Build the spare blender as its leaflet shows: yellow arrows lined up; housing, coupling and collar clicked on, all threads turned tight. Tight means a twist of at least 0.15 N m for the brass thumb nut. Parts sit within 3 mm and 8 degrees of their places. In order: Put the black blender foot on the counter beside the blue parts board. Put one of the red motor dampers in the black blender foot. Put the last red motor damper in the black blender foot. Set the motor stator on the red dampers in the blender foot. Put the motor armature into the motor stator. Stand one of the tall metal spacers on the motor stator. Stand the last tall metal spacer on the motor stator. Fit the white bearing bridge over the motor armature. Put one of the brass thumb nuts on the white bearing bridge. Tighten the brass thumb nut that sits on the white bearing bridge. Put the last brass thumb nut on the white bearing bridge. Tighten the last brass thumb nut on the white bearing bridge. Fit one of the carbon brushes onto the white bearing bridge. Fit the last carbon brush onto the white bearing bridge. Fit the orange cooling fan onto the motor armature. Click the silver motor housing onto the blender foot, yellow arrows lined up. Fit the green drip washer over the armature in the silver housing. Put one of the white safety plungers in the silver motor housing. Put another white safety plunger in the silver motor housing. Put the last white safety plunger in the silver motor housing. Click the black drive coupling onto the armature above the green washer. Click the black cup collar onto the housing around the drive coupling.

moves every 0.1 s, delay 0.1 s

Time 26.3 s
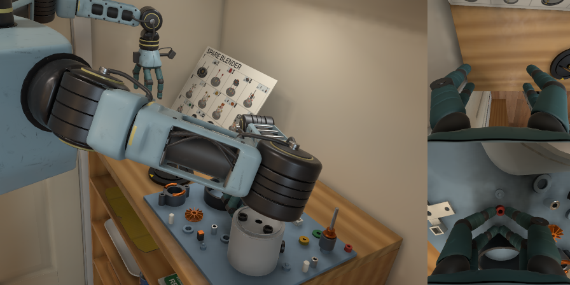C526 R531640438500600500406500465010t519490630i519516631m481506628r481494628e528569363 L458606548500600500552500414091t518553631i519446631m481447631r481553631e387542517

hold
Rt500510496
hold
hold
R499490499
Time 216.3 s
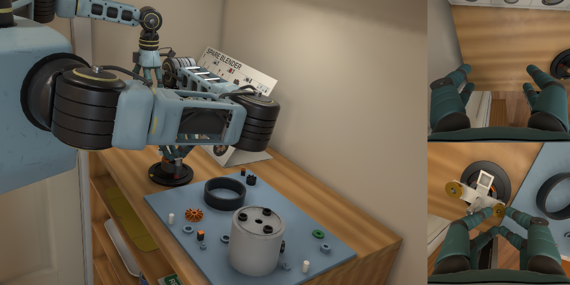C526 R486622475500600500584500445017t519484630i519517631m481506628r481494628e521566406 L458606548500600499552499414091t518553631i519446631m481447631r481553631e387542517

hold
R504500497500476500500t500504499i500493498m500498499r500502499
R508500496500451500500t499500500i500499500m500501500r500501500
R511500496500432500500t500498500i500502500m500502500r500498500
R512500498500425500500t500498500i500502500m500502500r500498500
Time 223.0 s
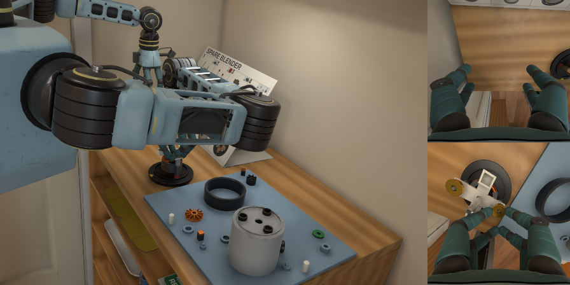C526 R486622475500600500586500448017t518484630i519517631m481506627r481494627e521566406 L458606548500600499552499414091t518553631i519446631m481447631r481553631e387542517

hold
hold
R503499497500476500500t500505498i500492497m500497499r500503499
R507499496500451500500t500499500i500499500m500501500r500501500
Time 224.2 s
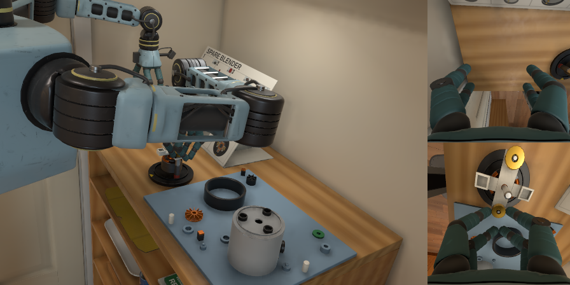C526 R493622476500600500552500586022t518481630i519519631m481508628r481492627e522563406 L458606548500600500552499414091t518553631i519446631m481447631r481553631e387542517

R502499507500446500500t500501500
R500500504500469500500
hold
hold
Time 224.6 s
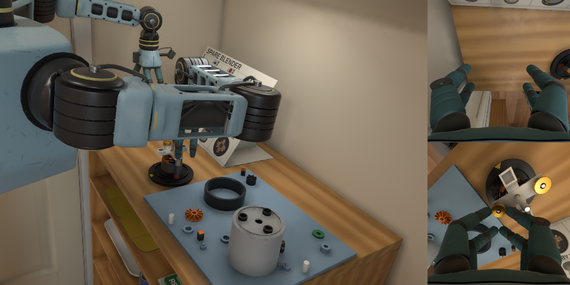C526 R494622479500600500499500600021t518481631i519519631m481508628r481492627e521562407 L458606548500600500552499414091t518553631i519446631m481447631r481553631e387542517

hold
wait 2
R500499498500502500500i500497499m500505503r500495503
R500499497500508500500t500505499i500491497m500499501r500501501
R499499494500528500500t500509497i500485495m500492498r500507498
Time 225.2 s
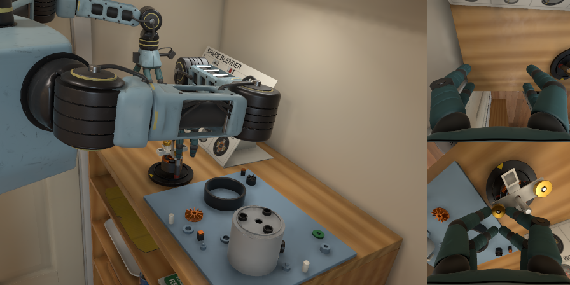C526 R494622479500600500496500600020t518482631i519518631m481510629r481490629e521562407 L458606548500600499552499414091t518553631i519446631m481447631r481553631e387542517

R498500491500549500500t500509497i500484494m500489495r500511496
R496499489500566500500t500510497i500484494m500490496r500510496
R493499488500573500500i500484494
R491499490500576500500
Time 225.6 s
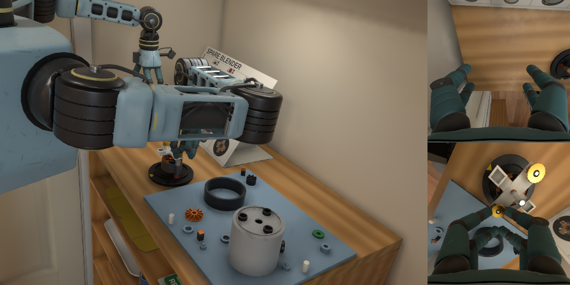C526 R493622476500600500548500588017t518483630i519516630m481506628r481494628e522563405 L458606548500600499552499414091t518553631i519446631m481447631r481553631e387542517

R489499492500577500500
R488500494500577500500
R487500497500577500500t500509497i500485495m500493497r500506497
R487499499500577499500t500508497i500486495m500494497
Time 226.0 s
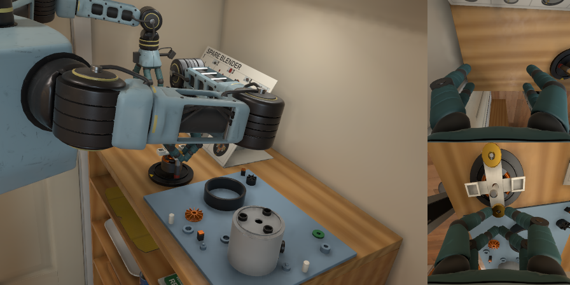C526 R490622474500600500598500521017t518483630i519516631m481506628r481494628e522565405 L458606548500600499552499414091t518553631i519446631m481447631r481553631e387542517

R488499502500574499500r500505498
R491499502500554500500i500487495m500495498
R495500501t500507498
Rr500505498
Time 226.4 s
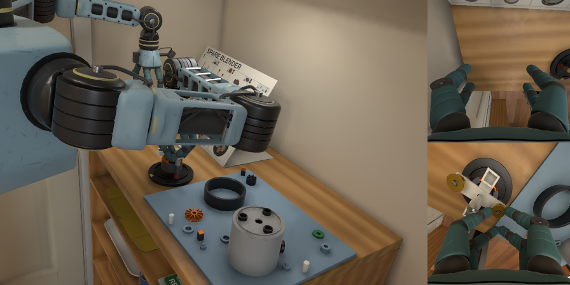C526 R487622474500600500587500450017t518483630i519516631m481506628r481494628e521567406 L458606548500600499552499414091t518553631i519446631m481447631r481553631e387542517

hold
hold
Ri500488496m500496498r500504498
R502499498500487500500t500503499i500494498m500498499r500502499
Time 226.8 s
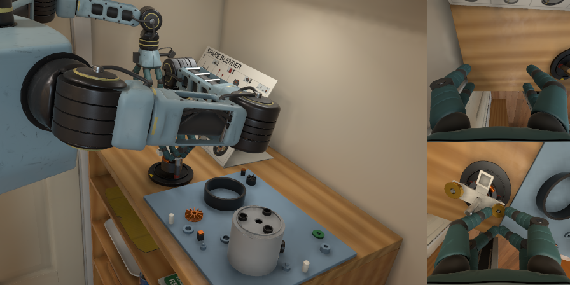C526 R486622475500600500584500445017t518483631i519516631m481506629r481493628e521567406 L458606548500600500551499414091t518553631i519446631m481447631r481553631e387542517

R505499496500464500500t500499500i500499500m500499500r500501500
R509499496500442500500t500498500i500502500m500502500r500498500
R511500497500429500500t500498500i500503500m500503500r500497500
R512500499500424500500
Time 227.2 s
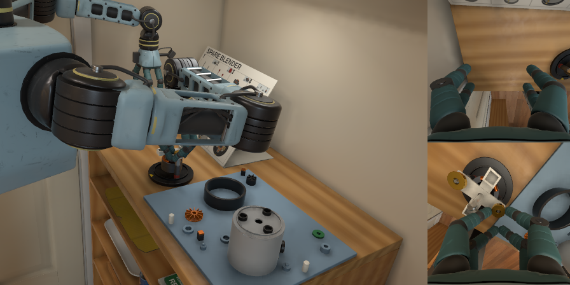C526 R488622474500600500596500473020t518481631i519518631m481507629r481493629e522566405 L458606548500600499552499414091t518553631i519446631m481447631r481553631e387542517

R512500501500422500500t500499500
R511499504500422500500t500501500i500499500m500506501r500495501
R509499506500422500500i500499500m500508502r500493502
R507499509500422500500
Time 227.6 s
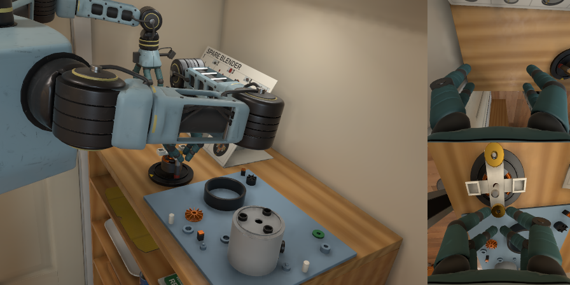C526 R492622475500600500577500564023t518481631i519519631m481511629r481489629e522564405 L458606548500600500552499414091t518553631i519446631m481447631r481553631e387542517

R505499510500421500500m500504501r500496501
R503499509500434500500
R501499505500458500500
hold
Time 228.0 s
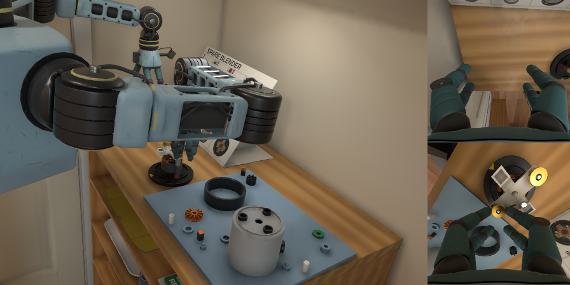C526 R494622478500600500513500599022t518481631i519519631m481516630r481484630e522563407 L458606548500600500552499414091t518553631i519446631m481447631r481553631e387542517

hold
hold
hold
R499500499500502500500t500504501i500496500m500499501r500501501
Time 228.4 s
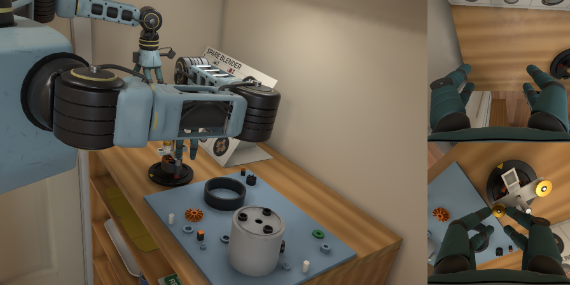C526 R494622479500600500496500600021t518481631i519519631m481517630r481484630e521562407 L458606548500600500552499414091t518553631i519446631m481447631r481553631e387542517

R499500498500507500500t500503499i500493498m500495499r500504499
R499500495500527500500t500507497i500487495m500489496r500511496
R498500491501549500500t500510496i500484494m500485494r500515494
R496500489501566500500i500485494r500512495
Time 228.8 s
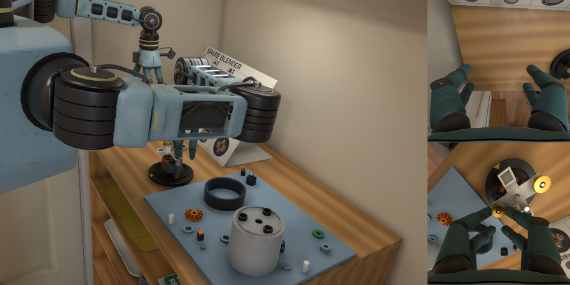C526 R494623478500600500520500598017t518483630i519516630m481508628r481492628e522563406 L458606548500600499552499414091t518553631i519446631m481447631r481553631e387542517

R493499488501573500500t501511496i500484494
R491499490500576500500
R489499492500577500500e500503499
R488500494500577500500t500510497e499501502
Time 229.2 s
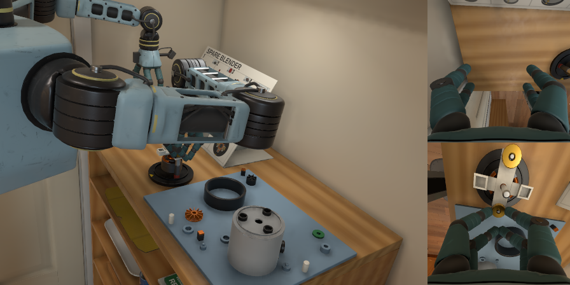C526 R492623475500600500580500560017t519484630i519516631m481506627r481494627e523564405 L458606548500600499552499414091t518553631i519446631m481447631r481553631e387542517

R487500497500577500500e498503503
R487500500500577500500
R488499502500573500500
R492499502500553500500
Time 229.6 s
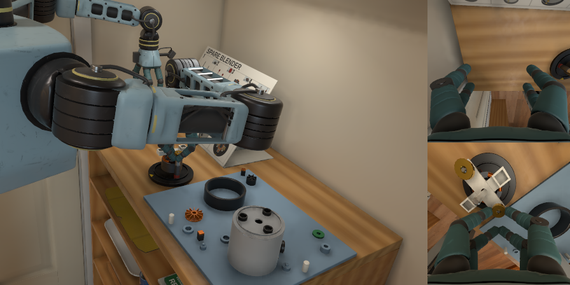C526 R487623474500600500595500469016t518484630i519516631m481506627r481494627e522565406 L458606548500600500552499414091t518553631i519446631m481447631r481553631e387542517

R496499501500530500500
R498500500
hold
hold
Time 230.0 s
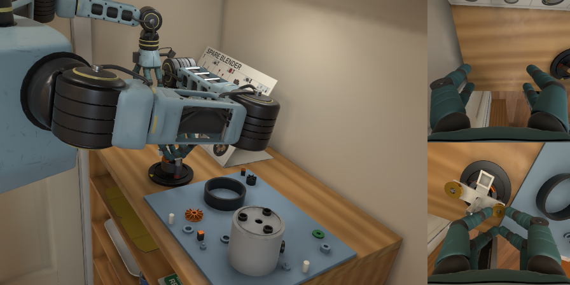C526 R486623475500600500584500446016t518484631i519516631m481506627r481494627e521566406 L458606548500600499552499414091t518553631i519446631m481447631r481553631e387542517

hold
hold
R504500497501476500500t500505498i500492497m500497499r500503499
R507500496501452500500t500499500i500499500m500501500r500501500
R511499496500433500500t500498500i500502500m500502500r500498500
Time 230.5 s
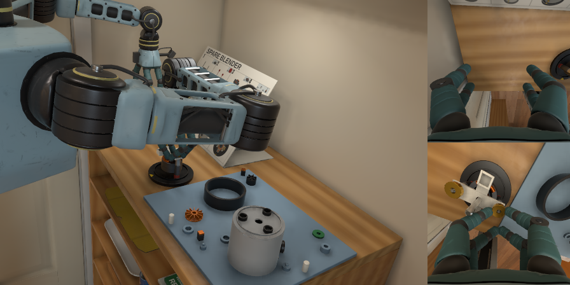C526 R486623475500600500587500450017t518484631i519517631m481506627r481494627e521566406 L458606548500600499552499414091t518553631i519446631m481447631r481553631e387542517

R512499498500425500500t500498500i500502500m500502500r500498500
R512499501500422500500
R511499503500422500500
R510500505500422500500
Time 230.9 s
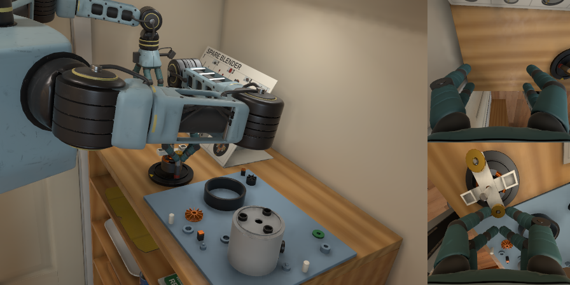C526 R491623474500600500593500536022t518481631i519519631m481508628r481492627e523564404 L458606548500600499552499414091t518553631i519446631m481447631r481553631e387542517

R509500507500422500500i500499500
R507499509500422500500
R504499510500425500500
R502499507500446500500
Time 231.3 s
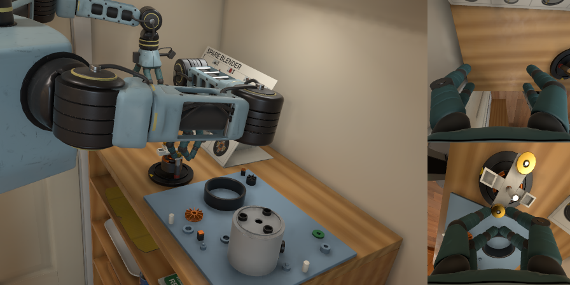C526 R494623477500600500532500595022t518481631i519518631m481509628r481491628e522562406 L458606548500600500552499414091t518553631i519446631m481447631r481553631e387542517

R500500504500469500500
hold
Rt500502500
hold
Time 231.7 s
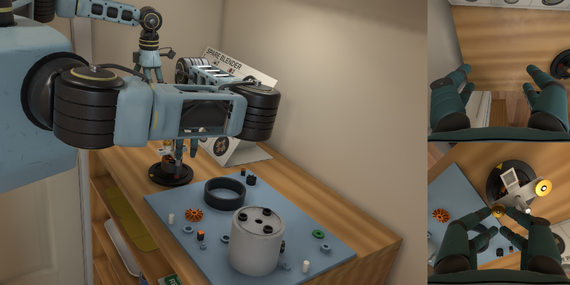C526 R494623479500600500495500600021t518481631i519518631m481509628r481491628e521562407 L458606548500600499552499414091t518553631i519446631m481447631r481553631e387542517

hold
hold
R500499498500502500500i500497499m500504502r500496502
R500499497500508500500t500506498i500490497m500498500r500502500
R499499494500528500500t500510496i500485494m500492497r500508497
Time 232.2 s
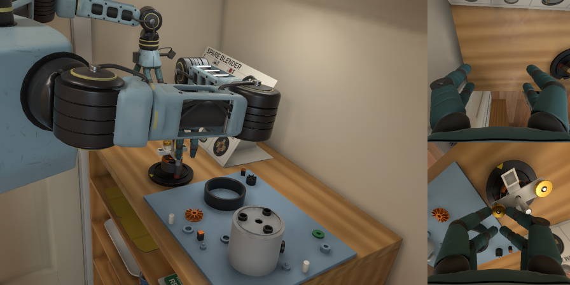C526 R494623479500600500498500600019t518482631i519517631m481510629r481490628e521562407 L458606548500600499552499414091t518553631i519446631m481447631r481553631e387542517

R498499491500549500500t500510496i500484494m500490496r500510496
R495499489500566500500t500510497m500491497r500508497
R493499489500573500500m500493497
R491499490500576500500
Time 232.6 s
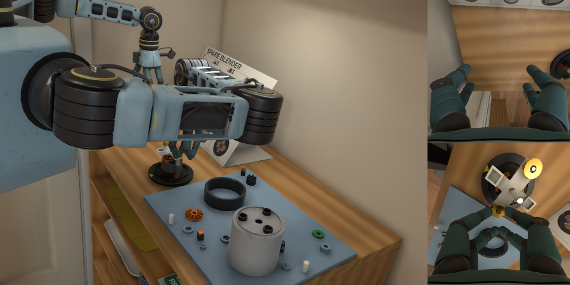C526 R493623476500600500548500588017t518483630i519516630m481506628r481494627e522563406 L458606548500600499552499414091t518553631i519446631m481447631r481553631e387542517

R490499492500577500500r500507497
R488499494500577500500
R487499497500577500500
R487499500500577500500
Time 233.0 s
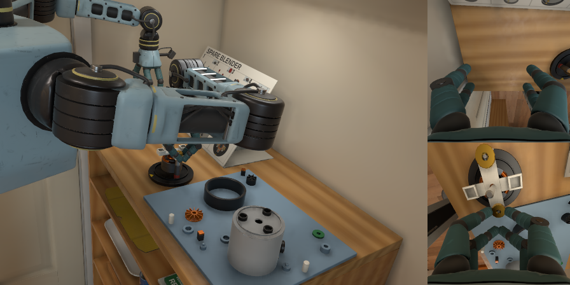C526 R489623474500600500599500511017t518483630i519516631m481506628r481494628e522565404 L458606548500600499552499414091t518553631i519446631m481447631r481553631e387542517

R488499502500574500500
R492499502500554500500
hold
hold
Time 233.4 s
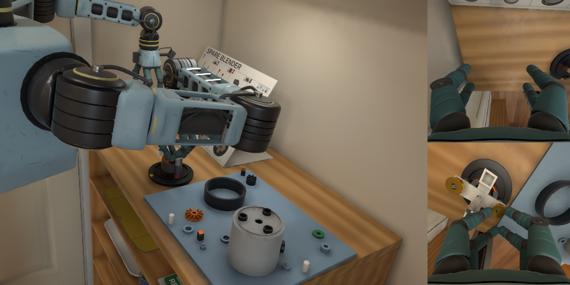C526 R486623475500600500585500448017t518483630i519516631m481506628r481494628e521567406 L458606548500600499552499414091t518553631i519446631m481447631r481553631e387542517

hold
hold
hold
R503499497500476499500t500505498i500492497m500497498r500504498
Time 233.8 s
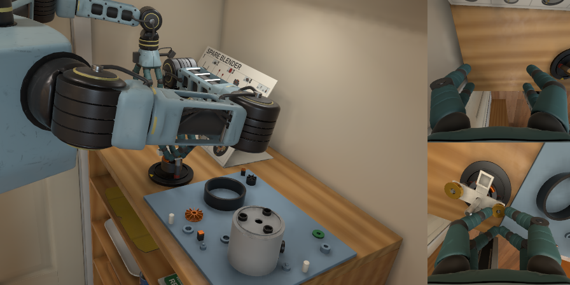C526 R486623475500600500584501445017t518483630i519516631m481506628r481494628e521567406 L458606548500600499552499414091t518553631i519446631m481447631r481553631e387542517

R507499496500452500500t500499500i500499500m500501500r500501500
R510499496500432500500t500498500i500502500m500502500r500498500
R512499498500425500500t500498500i500502500r500497500
R512500500500423500500m500501500r500498500
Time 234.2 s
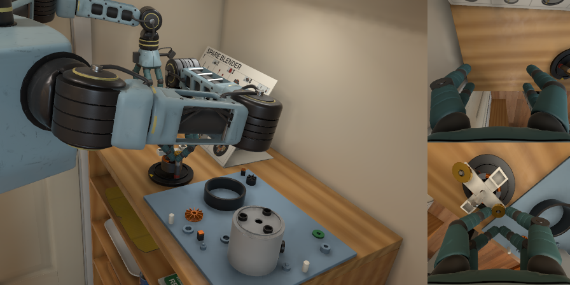C526 R489623474500600500600500493021t518481631i519518631m481508628r481493628e522566405 L458606548500600499552499414091t518553631i519446631m481447631r481553631e387542517

R511500503500422500500
R510499505500422500500i500499500
R508499507500421500500
R507499509500422500500
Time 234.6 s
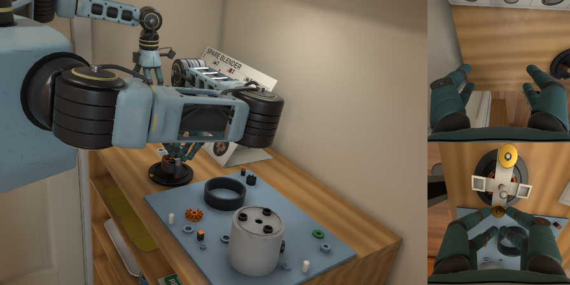C526 R492623475500600500569500572022t518480631i519519631m481508628r481491628e522564405 L458606548500600500552499414091t518553631i519446631m481447631r481553631e387542517

R504499510500426500500t500501500m500503501r500497501
R502499507500446500500t500502500
R500500503500469500500
Rr500498500
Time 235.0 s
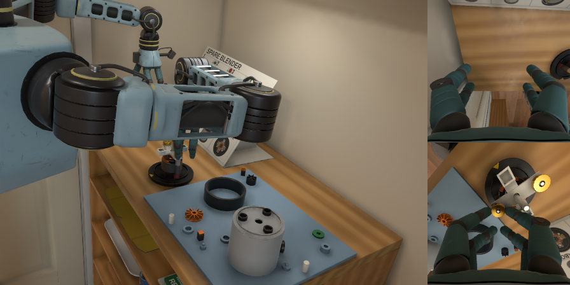C526 R494622479500600500502500600021t518481631i519518631m481510629r481489628e521562407 L458606548500600500552499414091t518553631i519446631m481447631r481553631e387542517

Rm500501500
hold
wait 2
R500499499500502500500t500502500i500497499m500502501r500497502
R500499498500508500500t500506498i500490497m500496499r500504500
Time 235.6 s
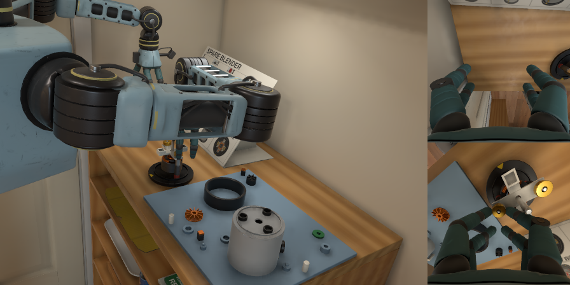C526 R494623479500600500495500600020t518482631i519518631m481512629r481488628e521562407 L458606548500600499552499414091t518553631i519446631m481447631r481553631e387542517

R499499495501528500500t500509497i500485495m500490497r500510497
R498500491501549500500t500510496i500484494m500488495r500512495
R495500489500566500500t500511496i500484494m500490496r500509496
R493499489500573500500
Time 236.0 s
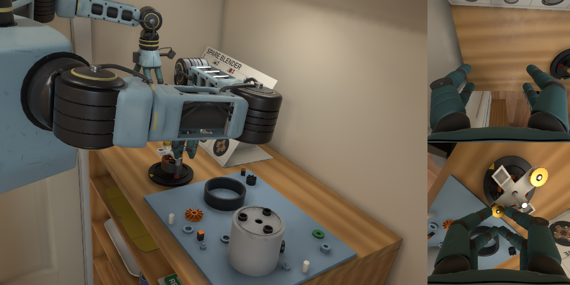C526 R494623477500600500529500596017t518483630i519516631m481506627r481493627e522563406 L458606548500600499551499414091t518553631i519446631m481447631r481553631e387542517

R491499490500576500500
R489499492500577500500
R488499494500577500500e499502502
R487499497500577500500
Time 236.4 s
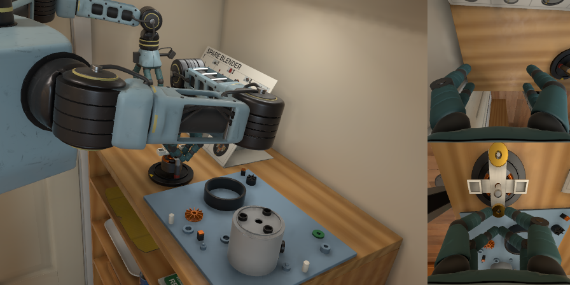C526 R491623474500600500591500542017t518484630i519516631m481505627r481493627e522564404 L458606548500600499552499414091t518553631i519446631m481447631r481553631e387542517

R487499500500577500500
R488499502500573500500
R492499502500553500500
R495499501500530500500
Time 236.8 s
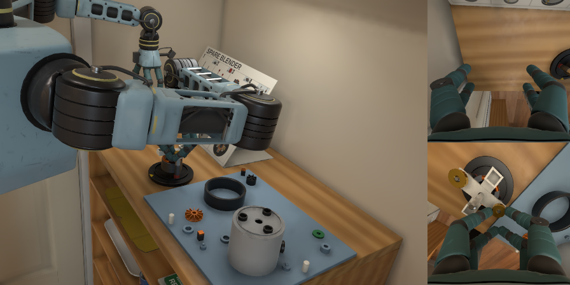C526 R487623474500600500589500455017t518484630i519516631m481505627r481493627e521566406 L458606548500600500552499414091t518553631i519446631m481447631r481553631e387542517

hold
hold
R500499499
hold
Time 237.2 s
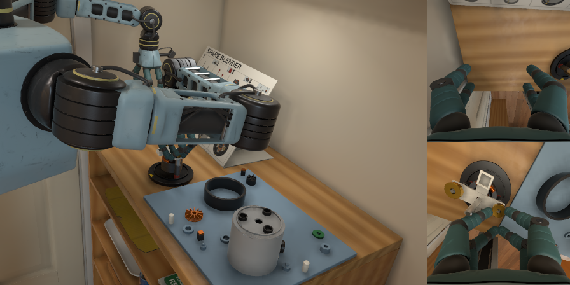C526 R486623475500600500584500445017t518484630i519516631m481505627r481493627e521566406 L458606548500600499552499414091t518553631i519446631m481447631r481553631e387542517

R502499498501487500500t500505499i500492498m500497499r500503499
R505499496501464500500t500501500i500501500m500499500r500499500
R509499496500442500500t500498500i500502500m500502500r500498500
R511500497500429500500
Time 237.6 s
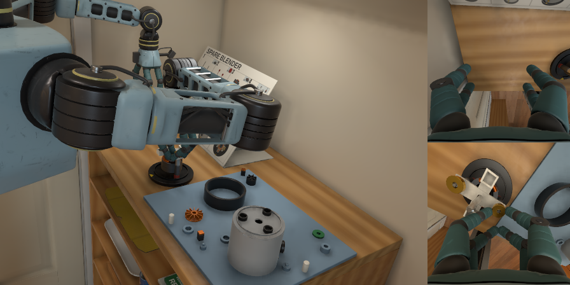C526 R487623474500600500593500464019t518483631i519518631m481506628r481492628e522566406 L457606548500600499552499414091t518553631i519446631m481447631r481553631e387542517

R512500499500424500500
R512500501500423500500
R511499504500422500500i500499500
R510499506500422500500
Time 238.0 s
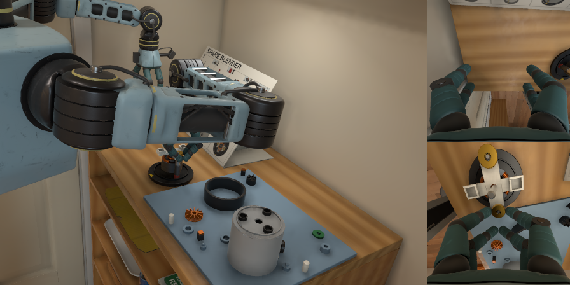C526 R491623475500600500589500546021t518481630i519519631m481507627r481491628e523564405 L458606548500600499552499414091t518553631i519446631m481447631r481553631e387542517

R508499509500421500500
R505499510500421500500
R503500509500435500500
R501500505500458500500
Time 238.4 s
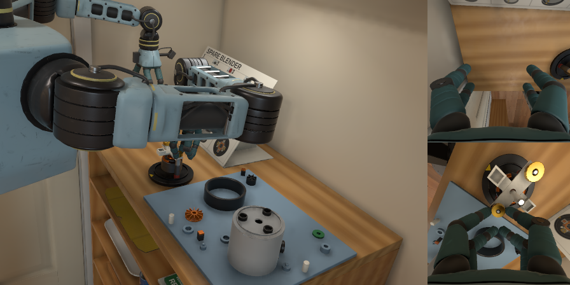C526 R494622478500600500522500598021t518481630i519518631m481508627r481491628e522563406 L458606548500600500552499414091t518553631i519446631m481447631r481553631e387542517

hold
hold
hold
hold
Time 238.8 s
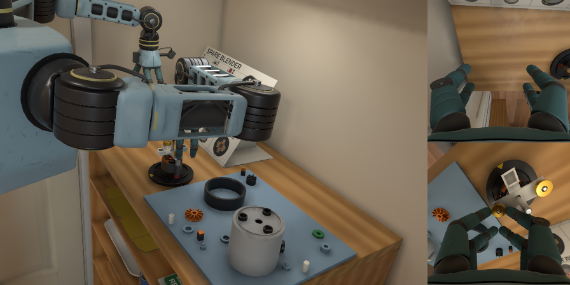C526 R494623479500600500495500600021t518481630i519518631m481508627r481491628e521562407 L458606548500600500551499414091t518553631i519446631m481447631r481553631e387542517

R499499499501502500500t500504501m500508504r500494504
R499499498501507500500
R499499495500522500500t501500500i500497499m500504502r500496502
R498500493500539500500t501503498i500491497m500494498r500505498
R497500491500551500500t500507496i500485495m500487495r500512495
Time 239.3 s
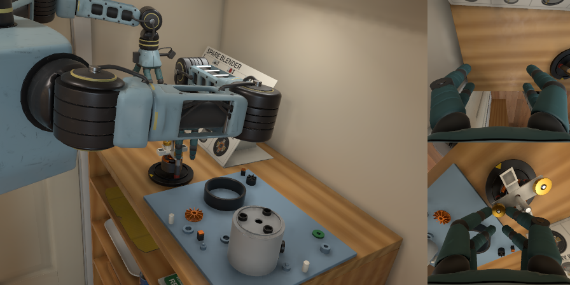C526 R494622478500600500504500600020t518482632i519518631m481514631r481487631e522562407 L458606548500600500552499414091t518553631i519446631m481447631r481553631e387542517

R496500490500557500500t500509496i500485494m500487494r500512494
R494499490500559500500m500491496r500509496
R493499491500560500500t500510497i500485495m500492497r500508497
R492499493500560500500i500484494m500492497
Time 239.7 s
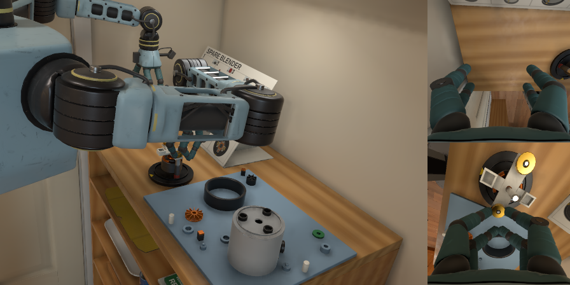C526 R492623476500600500566500575017t518483630i519516630m481506628r481494628e523564405 L458606548500600499552499414091t518553631i519446631m481447631r481553631e387542517

R491499494500557500500
R493499496500541500500
hold
hold
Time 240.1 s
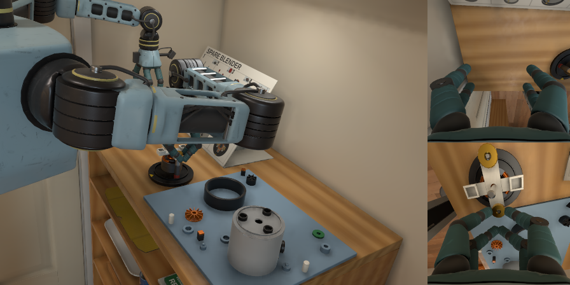C526 R490623474500600500596500528017t518483630i519516631m481505628r481494628e522565404 L458606548500600499552499414091t518553631i519446631m481447631r481553631e387542517

Rt500508497i500485494m500494497r500507497
Ri500486495r500506497
hold
Rt500504499i500493498m500497499r500503499
R500499499500498500500t500500501i500499500m500499500r500501500
R502499499500488500500t500498500i500502500m500502500r500498500
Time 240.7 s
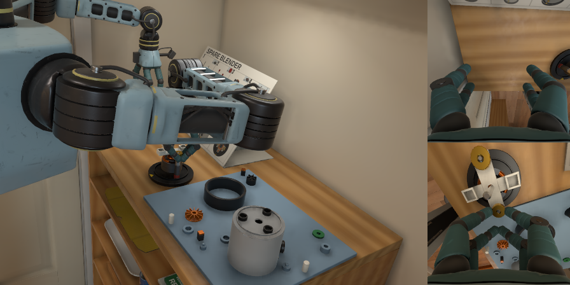C526 R490623474500600500597500524018t518483630i519517631m481506628r481493629e522565404 L458606548500600499552499414091t518553631i519446631m481447631r481553631e387542517

R504499500500472500500t500496500i500504500m500504500r500496500
R506499502500456500500
R507499504500446500500t500498500
R507499505500441500500t500501500i500500499m500508501r500492501
